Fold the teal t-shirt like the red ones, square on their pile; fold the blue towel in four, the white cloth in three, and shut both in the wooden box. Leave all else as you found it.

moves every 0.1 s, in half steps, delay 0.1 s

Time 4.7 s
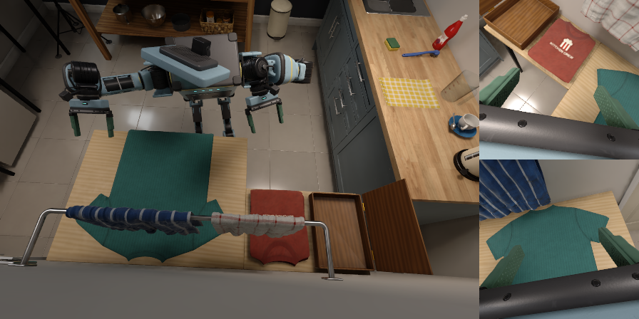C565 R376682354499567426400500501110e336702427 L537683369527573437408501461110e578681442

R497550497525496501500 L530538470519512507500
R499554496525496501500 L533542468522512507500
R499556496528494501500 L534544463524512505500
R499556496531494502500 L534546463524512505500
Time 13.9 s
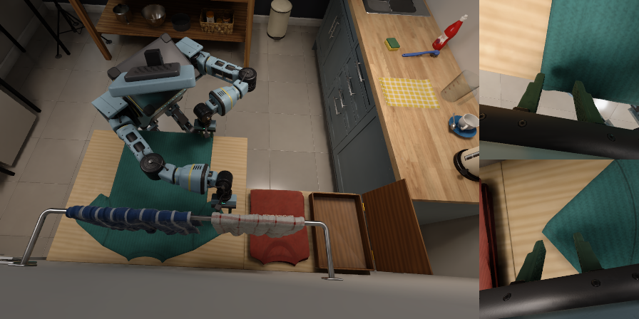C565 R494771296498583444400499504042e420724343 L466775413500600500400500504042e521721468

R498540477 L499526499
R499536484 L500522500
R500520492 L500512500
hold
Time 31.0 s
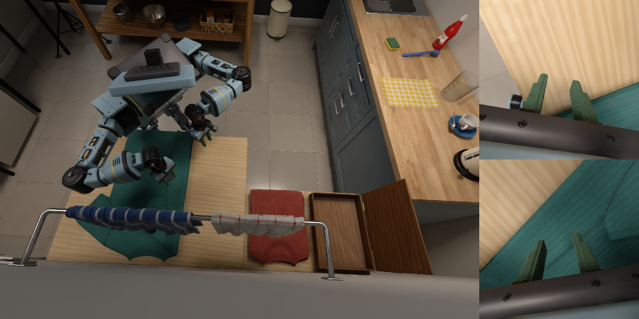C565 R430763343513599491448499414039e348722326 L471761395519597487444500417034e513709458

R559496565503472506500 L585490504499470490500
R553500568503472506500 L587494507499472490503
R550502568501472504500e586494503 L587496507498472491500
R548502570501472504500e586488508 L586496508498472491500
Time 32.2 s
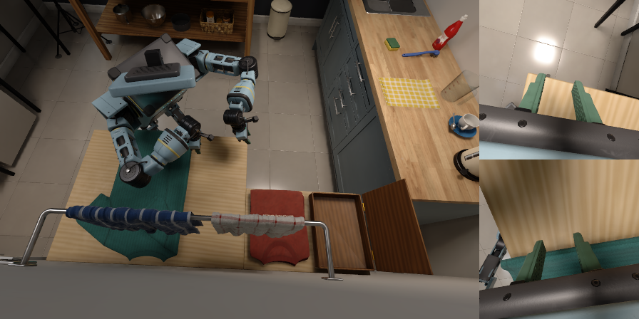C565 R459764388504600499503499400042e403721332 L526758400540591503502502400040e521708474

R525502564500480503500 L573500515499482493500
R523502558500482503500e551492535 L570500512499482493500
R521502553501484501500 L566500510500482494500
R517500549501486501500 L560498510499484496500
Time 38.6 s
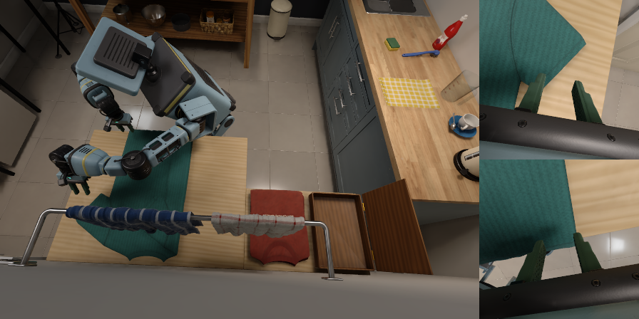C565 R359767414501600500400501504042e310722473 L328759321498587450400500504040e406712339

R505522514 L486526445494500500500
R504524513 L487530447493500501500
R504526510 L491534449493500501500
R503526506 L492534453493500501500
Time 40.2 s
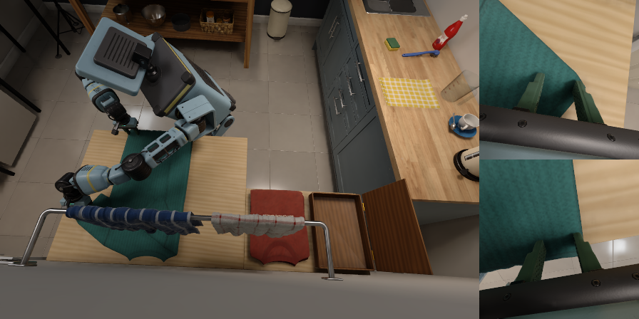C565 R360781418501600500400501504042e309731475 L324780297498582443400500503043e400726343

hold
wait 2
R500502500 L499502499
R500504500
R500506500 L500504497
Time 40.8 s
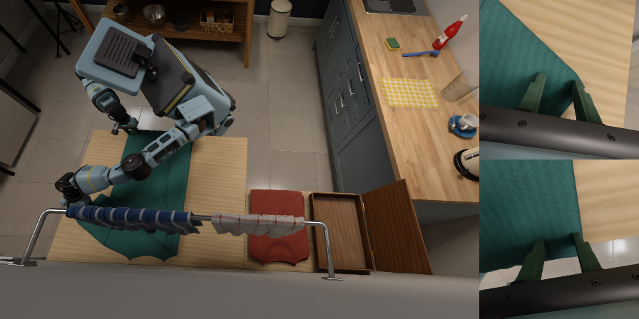C565 R360781418501600500400501504042e309731475 L324780297498582443400500503040e400726343

R500506500 L500504497500500500503
R500506500
R499506499 L500504500501500499497
R499506499 L501506499
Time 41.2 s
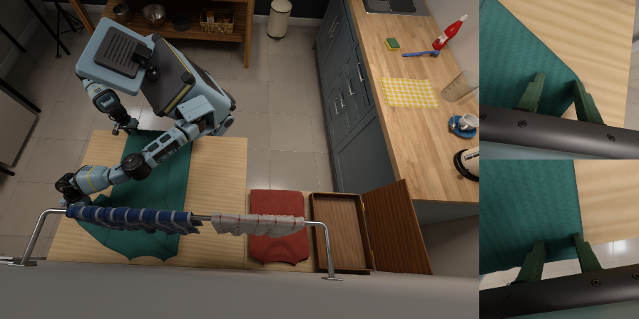C565 R360783418501600500400501504042e309731476 L323780296498582443400499503043e400726343

R500506500
R501506499501500501493 L501506499500500500494
R503506500 L503506497
R506506500500500500490 L506506497499500499495
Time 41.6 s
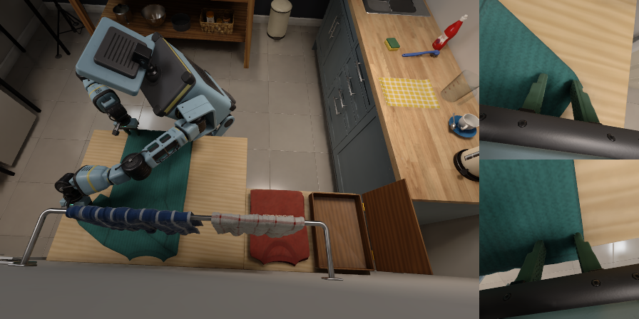C565 R360783418500600500400500504041e309732475 L324781296498582443400500503035e400726343

R506504500 L506508497
R506506500500500500494 L506508497501500499495
R507506499 L507508499
R507506499500500500495 L507508499501500499494
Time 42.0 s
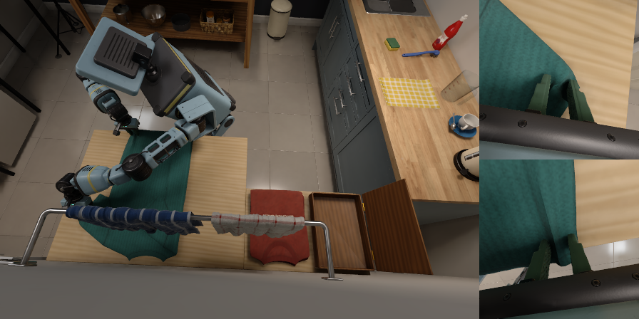C565 R361783418500600499400500504026e309732475 L324781296498582442400500503025e401726342

R507504499 L507508499
R506504500500500500495 L509508498500500500495
R508506500 L509508498
R507506499503500500495 L507508499501500499495
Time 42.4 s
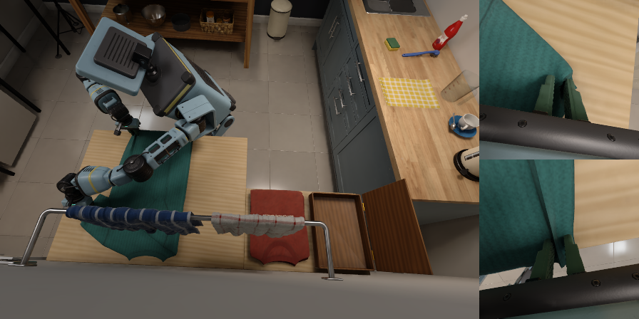C565 R362783418500600499400500504016e310732474 L326781296497582442400499504015e403725341

R507506499 L507508499
R506504500500500500494 L507508499501500499496
R508506500500500500494 L507508499
hold
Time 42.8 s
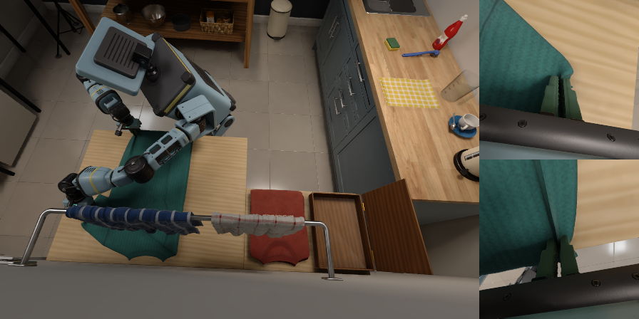C565 R363783418500600500400500504005e310732473 L327781296498582443400500504004e404725340

R503504500
L503508497
R503506500500500500490
hold
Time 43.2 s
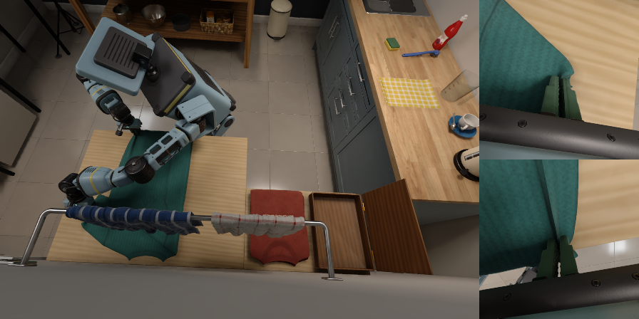C565 R364783418500600500400500504005e310732472 L327781296498582443400499504004e405725339

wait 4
L501510499
hold
hold
L501508499
hold
hold
hold
R501504499
L501510499
hold
R501506501
hold
L501508499
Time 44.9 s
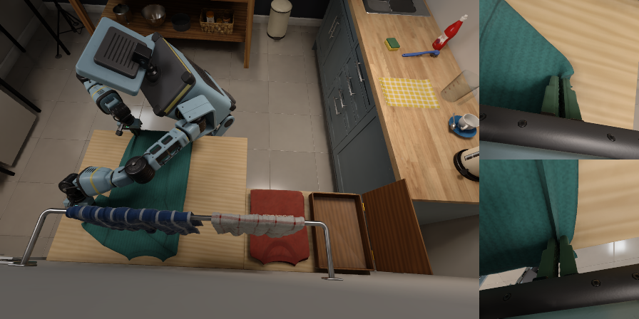C565 R364783418499600500400499504004e310732472 L327781296498582443400499504004e405725339

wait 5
L501510499
hold
hold
R501504499501498499500 L501508499
R501506499
hold
hold
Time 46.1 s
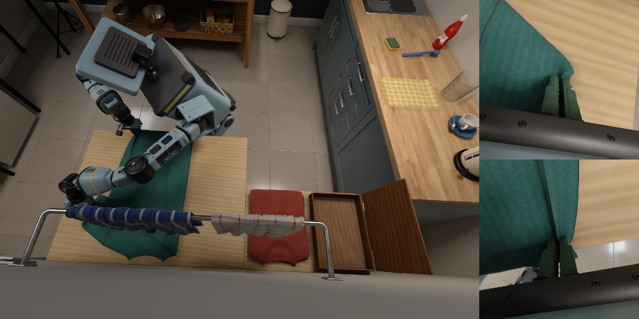C565 R364783418500600500400500503004e310732472 L327781296498582443400499504004e405725339

L501510499
hold
hold
R500504500
hold
R501506499
L501508499
hold
hold
L501510499
hold
hold
hold
hold
hold
hold
L501508499
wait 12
R500502500 L501504499
R500500500499502499500 L501496499
R503494500 L504484499
R503490500 L506472500
R504486502 L511462501
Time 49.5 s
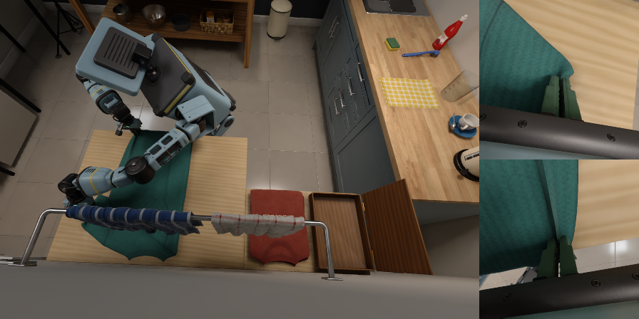C565 R364782418500600499400500504004e310732473 L328779296498582443400500503004e405724339

R506482500 L516458499
R507482499 L523456498500502500500
R508484500 L527460500
R506490500 L518474499
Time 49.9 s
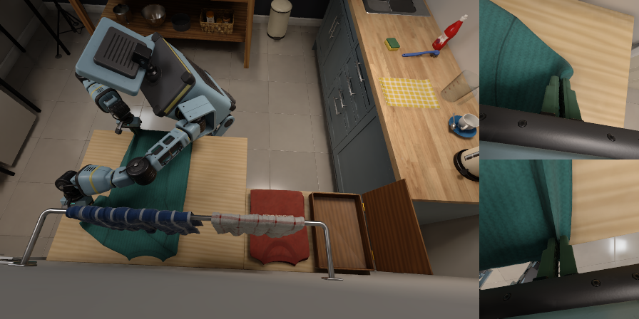C565 R365779418500600499400500504004e310730472 L331771296498582443400500504004e410720336

L506494500501500501500
R499500499501500499500
hold
L500500500
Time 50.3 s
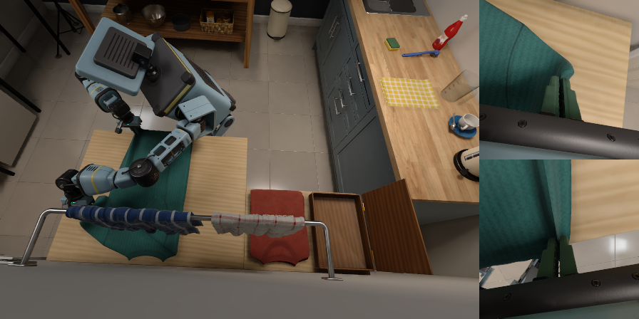C565 R366778418501600500400501504004e311729471 L334767296497582443400499505004e413718334

hold
hold
hold
R504494502 L513482499499500501500e515484492
R507486502500498503500 L527464500497500503500e533472483
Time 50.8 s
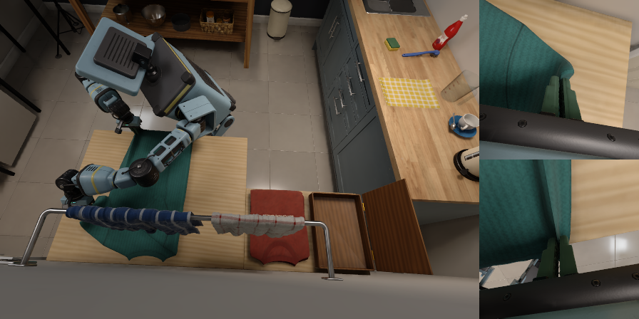C565 R366778418501600500400501504004e311729471 L334767296497582443400499505004e413718334

R513482502 L543458499498502504500
R517484501 L554462500500502503500
R520484498 L562462497500502503500
R520486498 L568468498501502504500
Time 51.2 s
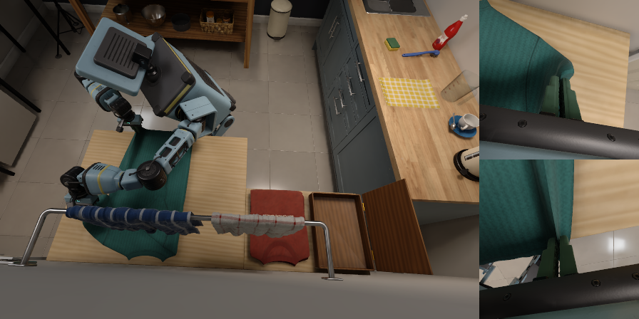C565 R369774418499600500400499503004e312727469 L344758296494581442400497506004e423713329

R521488500 L574472498501504504500
R524488500 L579476498500504506500
R524490500 L584480497500504506500e597496482
R526492498 L589486497501504507500e603498488
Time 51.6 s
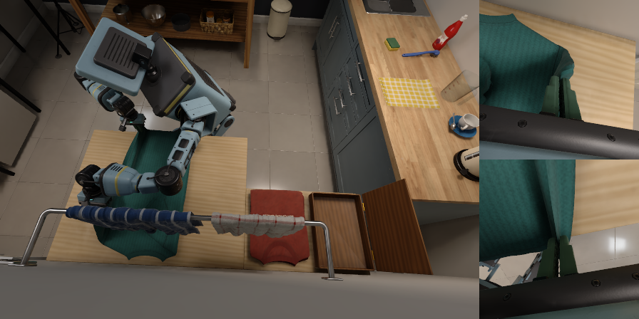C565 R373771417499600500400499503004e314725465 L360753295489581442401493509004e441711323

R527496500501500499500 L589492497501504507500
R525498501 L589500497501504507500
R524500500 L585502496501506507500
R524502500 L584508497501506507500
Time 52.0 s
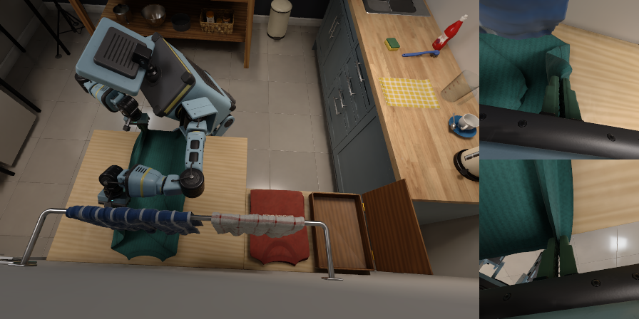C565 R379770417500600500400500503004e316725461 L379751294482580443402487512004e464713322

R526504498 L582514498500506508500
R523506498 L579520498500506508500
R521508500 L577524498501508510500
R520510501 L571528498501508510500
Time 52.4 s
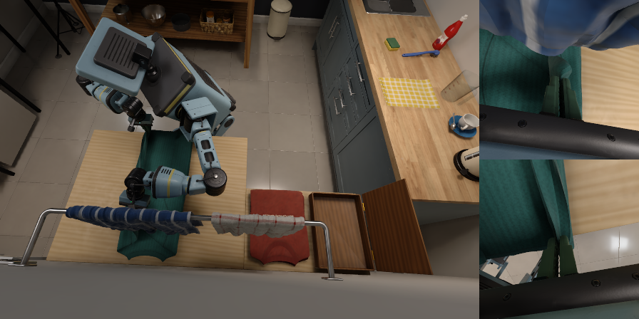C565 R384771417500600500400500503004e319725457 L397755294474579444403480517004e486720326

R518512499 L565532498501508510500
R517512498 L557536497501508510500
R514514498 L550540498499508511500
R513514499 L543542499501508513500
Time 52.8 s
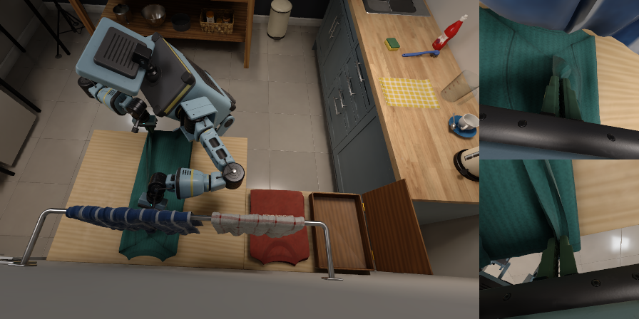C565 R388774417500600500400500503004e321726454 L410762293464577447407472523004e504726335

R508514500 L533540500501508513500e547524543
R506514500 L526540498499508511500
R504514502 L516536499501508510500
R503512500 L511534501501508510500
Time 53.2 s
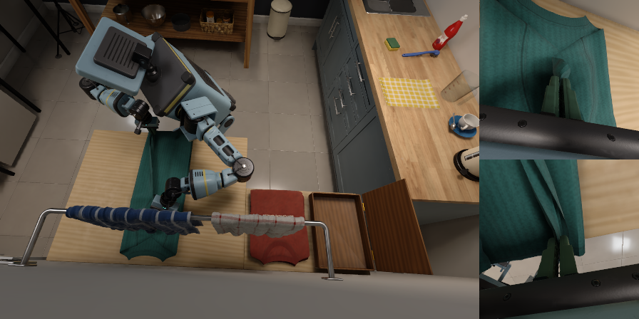C565 R390777417500600500400500503004e323728453 L417771293454573449411464528004e515731344

R501510499 L506526500500506508500
R500506500 L504520499500504506500
hold
L500502500
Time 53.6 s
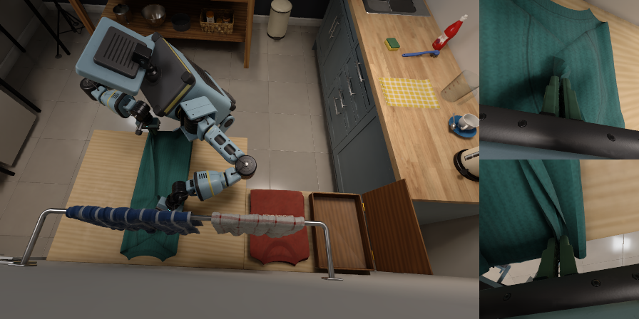C565 R390779417500600500400500503004e323729453 L418776293449571451414459532004e519732348

R500500500
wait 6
R504500499500500500510 L504498499500500500506
R508500500500500500514 L510496499500500500514
R510502499 L513494499
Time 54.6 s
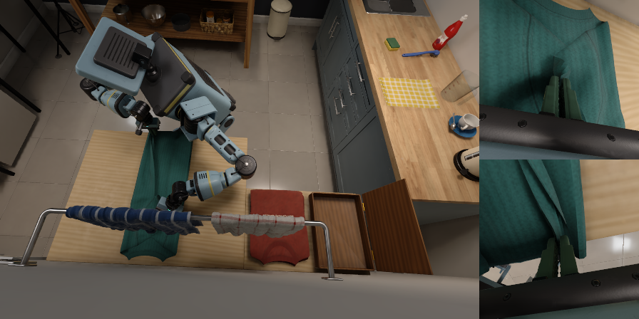C565 R390779417500600500400500503005e323729453 L418776293448571452414459532004e519732348

R508502500500500500508 L513494499500500500509
R508500500 L513494499
R510498499500500500509 L514494501500500500509
R510500499 L514494501
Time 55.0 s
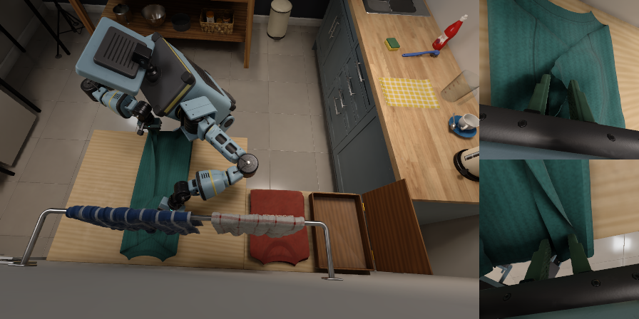C565 R392779417500600500400500503026e324729451 L421774293448571452414459532027e521732350

R510500499 L513496499
R516502499499500496500 L508500500500498494500
R521504497499500493495 L506502500501494489500
R524504494499500490500 L506502500501490486500
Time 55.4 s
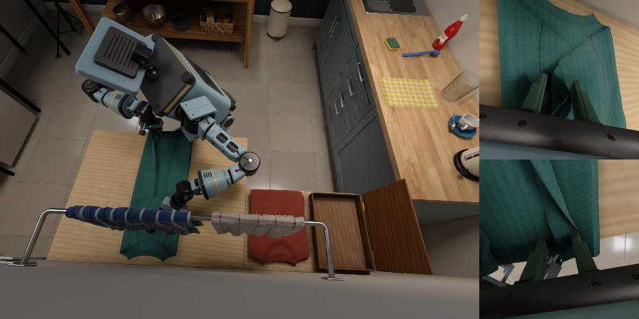C565 R395779417501600500400501503035e326729450 L423773293450571451414460531036e522732352

R524502491499502487497 L510504499499488484500
R523500493499502487500 L516504499498488483500
R523500493499500487497 L517504501499488482500
R523498493499500484500 L521504502501486480500
